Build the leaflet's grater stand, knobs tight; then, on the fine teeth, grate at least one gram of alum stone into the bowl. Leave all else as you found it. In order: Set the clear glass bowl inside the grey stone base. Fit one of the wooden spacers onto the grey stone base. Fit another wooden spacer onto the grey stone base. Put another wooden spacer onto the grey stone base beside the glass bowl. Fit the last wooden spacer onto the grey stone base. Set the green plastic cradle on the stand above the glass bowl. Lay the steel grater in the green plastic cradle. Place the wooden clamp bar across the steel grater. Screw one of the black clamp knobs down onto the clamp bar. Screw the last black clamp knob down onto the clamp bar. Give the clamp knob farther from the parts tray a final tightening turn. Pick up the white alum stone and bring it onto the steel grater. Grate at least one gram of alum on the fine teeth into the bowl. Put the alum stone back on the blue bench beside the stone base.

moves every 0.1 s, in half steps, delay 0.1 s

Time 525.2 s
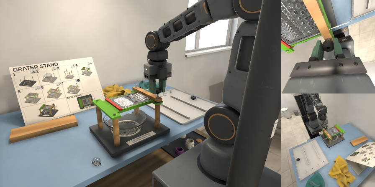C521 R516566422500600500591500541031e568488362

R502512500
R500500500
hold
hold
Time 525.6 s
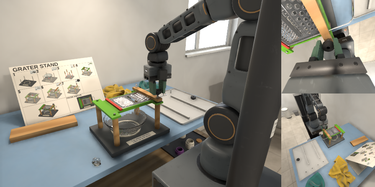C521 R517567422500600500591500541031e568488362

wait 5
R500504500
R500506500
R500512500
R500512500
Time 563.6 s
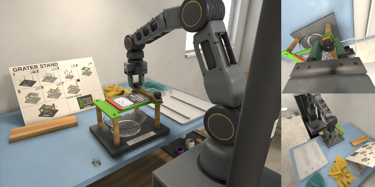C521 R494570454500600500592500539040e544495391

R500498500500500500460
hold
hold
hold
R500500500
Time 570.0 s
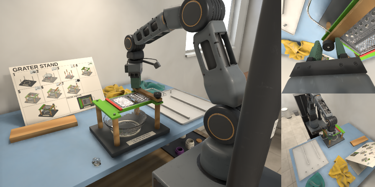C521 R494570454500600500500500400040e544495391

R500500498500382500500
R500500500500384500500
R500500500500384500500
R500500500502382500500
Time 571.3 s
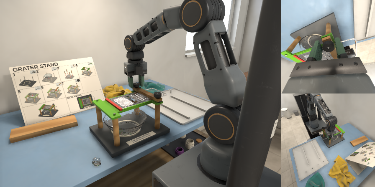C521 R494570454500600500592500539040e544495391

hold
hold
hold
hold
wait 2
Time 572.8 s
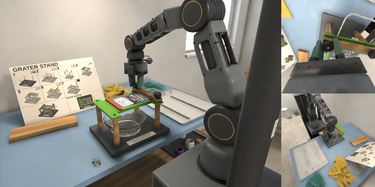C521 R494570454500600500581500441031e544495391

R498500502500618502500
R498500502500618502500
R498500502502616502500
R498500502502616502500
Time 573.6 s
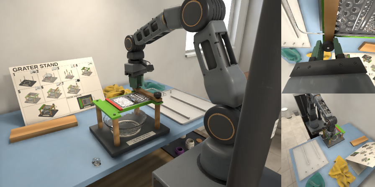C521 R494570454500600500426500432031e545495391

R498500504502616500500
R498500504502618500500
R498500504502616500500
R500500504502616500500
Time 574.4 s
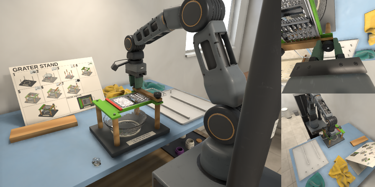C521 R494570454500600500449500586031e544495391

R500500502500616500500
R500500502500618500500
R500500502500610500500
R500500502500568500500
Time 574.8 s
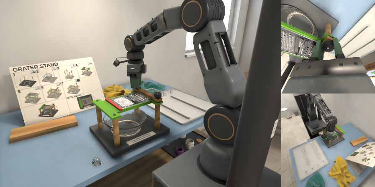C521 R494570454500600500523500597031e544495392

hold
hold
hold
R500500502500500500510
R500500502500500500509
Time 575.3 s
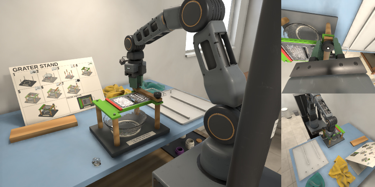C521 R494570454500600500561500579031e544495392

hold
hold
hold
hold
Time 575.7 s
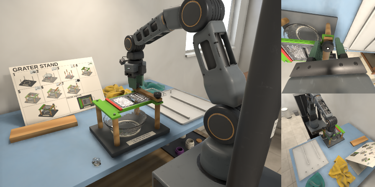C521 R494570454500600500561500579040e544495392

R500500500500472500500
R500500500500426500500
R500500500500394500500
R500500500500386500500
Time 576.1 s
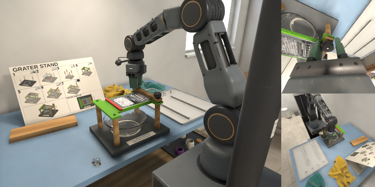C521 R494570454500600500528500596040e544495392

R500500500500384500500
R500500500500384500500
R500500500500382500500
R500500500500384500500
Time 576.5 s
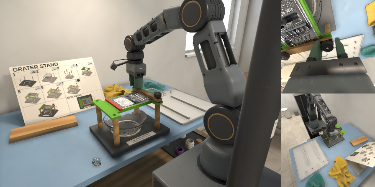C521 R494570454500600500444500583040e544495392

R500500500500384500500
R500498500500384500500
R500498500500384500500
R500500500500384500500
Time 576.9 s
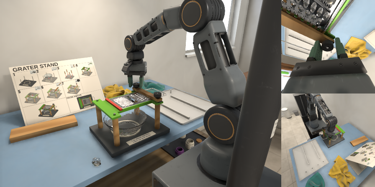C521 R494570454500600500400500509040e544495392

R502500500502382500500
R502500500502384500500
R500500500500384498500
R498500500500384498500
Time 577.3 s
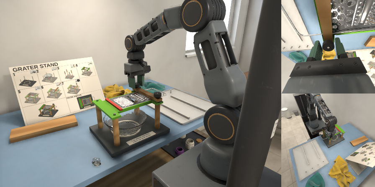C521 R494570454500600500430500428040e545495391

R500500500500384500500
R502500500500384500500
R500500500500386500500
R498500500500384500500
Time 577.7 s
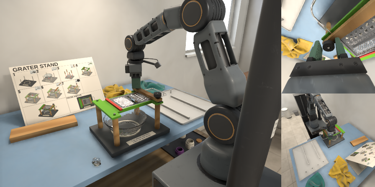C521 R494570454500600500512500401040e544495391

R500500500500384500500
R500500500502384498500
R500500500502382500500
R500500500500382500500
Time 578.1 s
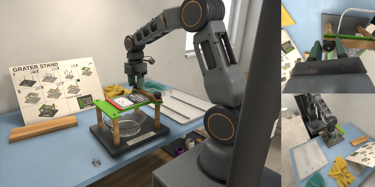C521 R494570454500600500584500446040e544495392

R502500500500386500500
R500500500500384500500
R500500500500410500500
R500500500500458500500
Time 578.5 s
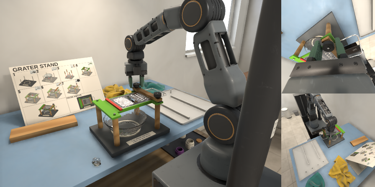C521 R494570454500600500596500529040e544495392

hold
hold
R500500500500500500460
hold
hold
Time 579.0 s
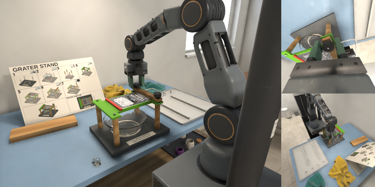C521 R494570454500600500592500539040e544495392

hold
hold
hold
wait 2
R500500500500510500500
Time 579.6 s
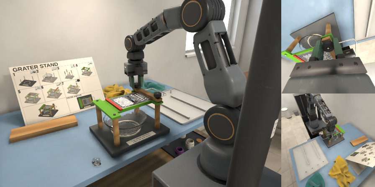C521 R494570454500600500592500539031e544495392

R500500500500550500500
R500500500500592500500
R500500500500612500500
R500500500500616500500
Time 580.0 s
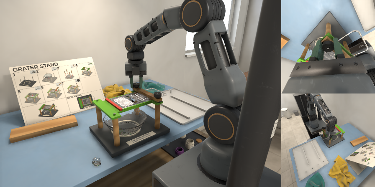C521 R494570454500600500600500493031e544495391

R498500500500618500500
R498500500500616500500
R498500500500618500500
R498500500500618502500
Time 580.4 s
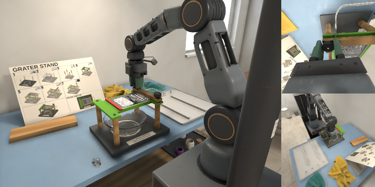C521 R494570454500600500558500418031e544495391

R498500502500618502500
R496500502500618502500
R496500502500618502500
R496500502500612502500
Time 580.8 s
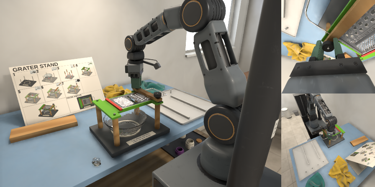C521 R494570454500600500473500404031e544495391

R496500504500586502500
R498500504500556502500
R500500502500544500500
R500500500500540500500
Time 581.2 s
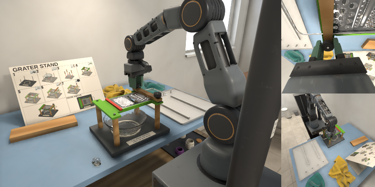C521 R494570454500600500425500434031e544495392

R500500500500540500500
R500500500500540500500
R500500500500540500500
R500500500500496500500
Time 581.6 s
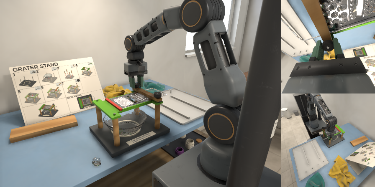C521 R494570454500600500410500457030e544495392

R500500500500480500500
hold
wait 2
R500500500500498500516
hold
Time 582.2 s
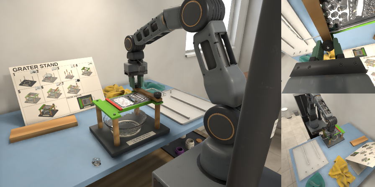C521 R494570454500600500412500453030e544495392

hold
hold
hold
hold
hold
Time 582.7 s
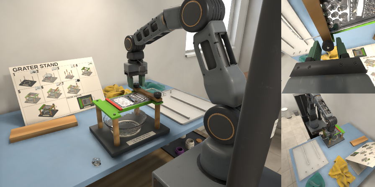C521 R494570454500600500412500453046e544495392

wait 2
R500492500
R502482498500498500500
R504474494500488500500
R508472490500474500500
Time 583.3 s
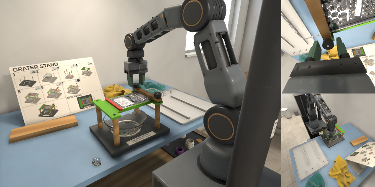C521 R494569454500600500412500452046e545494391

R513474481500454500500
R519480471500434500500
R524490465500422500500
R526498463500416500500
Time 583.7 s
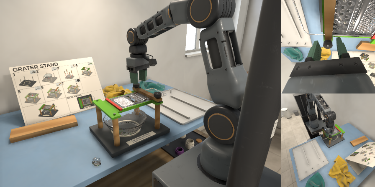C521 R498563449500600500439500421046e549492386

R528500463500412498500
R528498461500408498500
R528498461500410500500
R528500461500410500500
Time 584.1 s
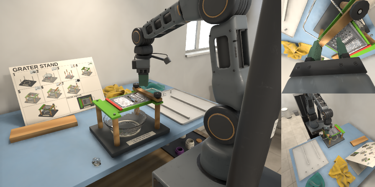C521 R503563442500600500494500400046e554489379

R528500463500410500500
R528500461500410498500
R528500461500410498500
R526500461500410500500
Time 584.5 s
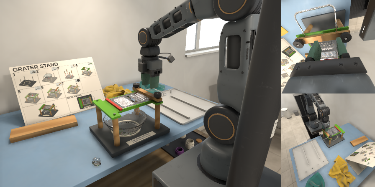C521 R510563432500600500565500424046e561488371

R526504465500414500500
R524510467500422498500
R519520475500438498500
R513526483500458500500
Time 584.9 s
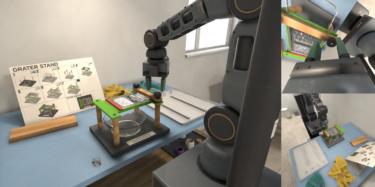C521 R516565424500600501597500476046e567488363

R506526490498476500500
R502524496
R500514500
R500504500500500500500
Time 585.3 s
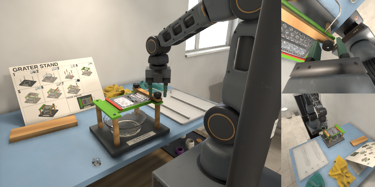C521 R517570423500600500600500491046e567488363

hold
R500500500
R500500500500500500460
R500500500500500500460
R500500500500500500460
R500500500500500500460
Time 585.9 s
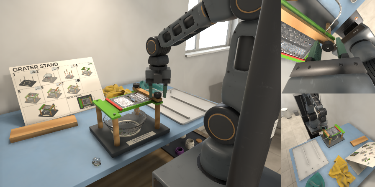C521 R517570423500600500600500491039e567488363

R500500500500500500465
hold
R502500500500502500500
R502500500500532500500
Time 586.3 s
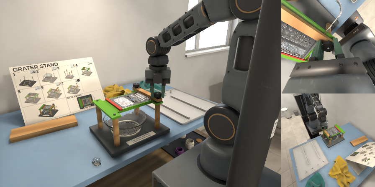C521 R517570423500600500600500491031e567488363

R502500500500568500500
R502500500500588500500
R500500500500592500500
R500500500500592500500
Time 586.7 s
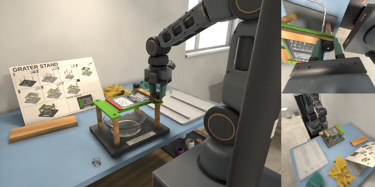C521 R517570422500600500582500443031e567488363

R500500502500592500500
R500500502500592500500
R498500502500592500500
R498500502500592500500
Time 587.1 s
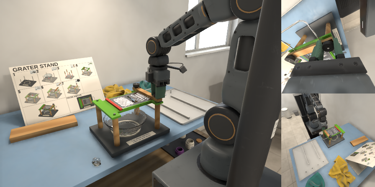C521 R517570422500600500527500404031e567488363

R498500504500592502500
R498500504502572502500
R500500504502548500500
R500500504500536500500
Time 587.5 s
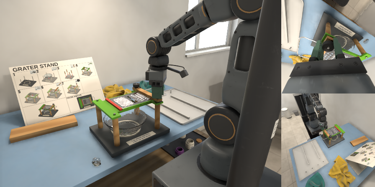C521 R517570422500600500470500405030e567488363

R500500504500532500500
R500500502500492500500
hold
hold
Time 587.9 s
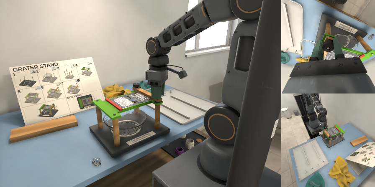C521 R517570422500600500463500407030e567488363

hold
R500500502
R500500502500496500522
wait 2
R500500502500498500500
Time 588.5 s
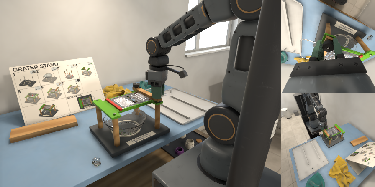C521 R517570422500600500464500407031e567488363

hold
hold
hold
hold
R500496500
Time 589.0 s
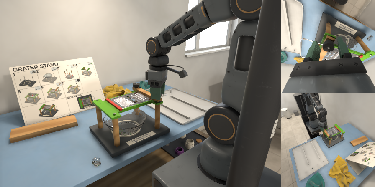C521 R517570422500600500465500406052e567488363

R500488500
R498478496
R489468489502502502500
R475462479504506502500
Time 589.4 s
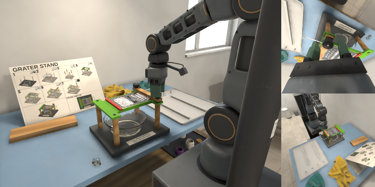C521 R517567422500600500464500407052e568488362

R458464462504508504500
R439472445504510506500
R423484430506512508500
R414496422506514508500
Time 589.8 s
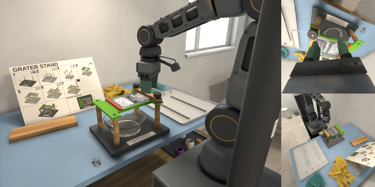C521 R506560412496600504458502409052e572488360

R408500419506514508500
R408502419505514510500
R410504417505514510500
R414510422503512510500
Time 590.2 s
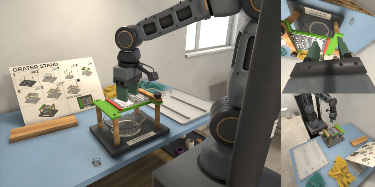C521 R487560394491599510448504414052e570488364

R421526430503512510500
R433546441503514510500
R446572453503514510500
R458594466505512510500
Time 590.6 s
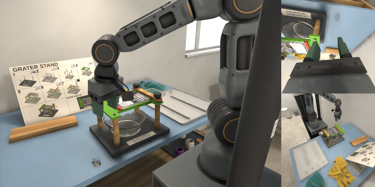C521 R471567380485598515440503420052e558488367

R467606474505512510500
R473606481503510510500
R479594489502508508500
R484576493502506506500
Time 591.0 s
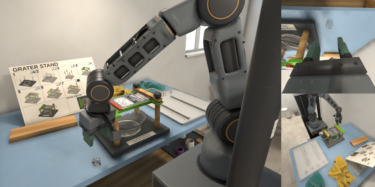C521 R464589374480596520433502426052e544491366

R490550497
R496528500
R500512502
hold
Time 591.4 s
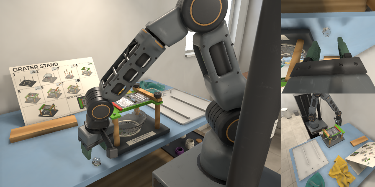C521 R462598374479596521432501427052e535494365

hold
R500506502
R498516504
R496532508500502500500
R495542510
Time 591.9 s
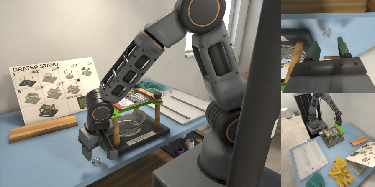C521 R462600374479596520432500427052e533494365

R495542510
R496536508
R496526504
R498516502
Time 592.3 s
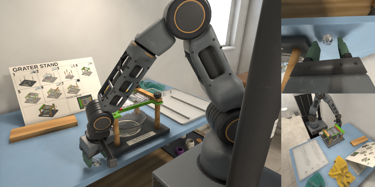C521 R461609376479596521431501428052e526498366

R500506502
hold
hold
R500500500498500500493
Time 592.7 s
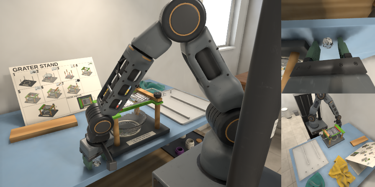C521 R460611376479596521431501428052e525499366

hold
hold
R500500500500500500493
R500500500500500500493
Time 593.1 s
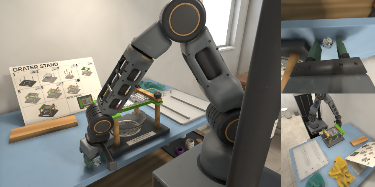C521 R460611376479596520431500428042e525499366

R500500500500500500493
R500500500500500500493
R500500500500500500493
R500500500500500500493
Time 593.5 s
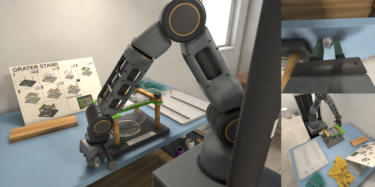C521 R460611376479596520431500428028e525499366

hold
R500500500500500500493
hold
R500498500
R502492498
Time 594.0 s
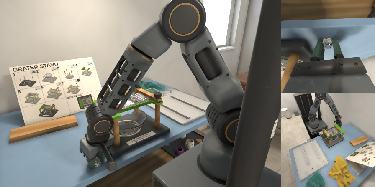C521 R460611376479596520431500428027e525499366

R504486498
R506476496
R506470494
R506474494
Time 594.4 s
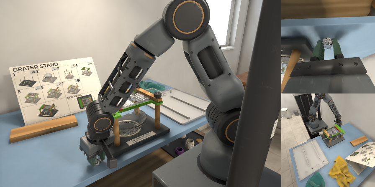C521 R461608376479596520431500428027e527497366

R504484496
R502492498
R500496498
hold
